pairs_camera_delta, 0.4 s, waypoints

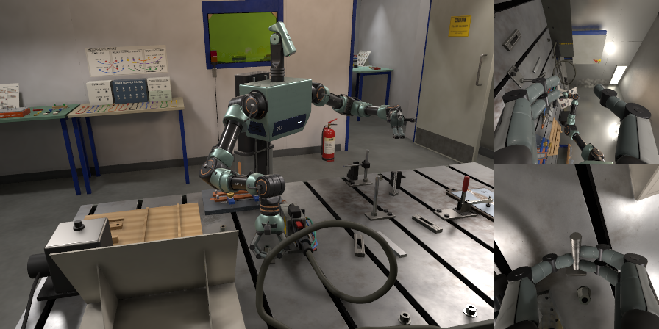R 69 296 1147, -1 99 14, -100 -2 10, 6, tips 0 -13 129, 12 11 130, -12 10 131. L 653 -160 1559, -24 38 -89, -11 -93 -36, 51, tips 0 35 145, 12 -33 147, -12 -33 146. Base. Camera 707, -4 -94 -34

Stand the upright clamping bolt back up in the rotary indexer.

R: position x=+1 y=-10 z=+8 rotation rx=-16.4 ry=-1.5 rz=+2.0 grip=-6 thumb thumb_x=+0 thumb_y=+4 thumb_z=-2 index index_x=+0 index_y=-3 index_z=-1 middle middle_x=+0 middle_y=-4 middle_z=-2 | L: position x=+0 y=+0 z=+0 rotation rx=-0.1 ry=-0.1 rz=+0.1 grip=+1 thumb thumb_x=+0 thumb_y=+0 thumb_z=-1 index index_x=+0 index_y=+0 index_z=+0 middle middle_x=+0 middle_y=+0 middle_z=+0 | base forward=+0 left=+0 turn_left=+0.0
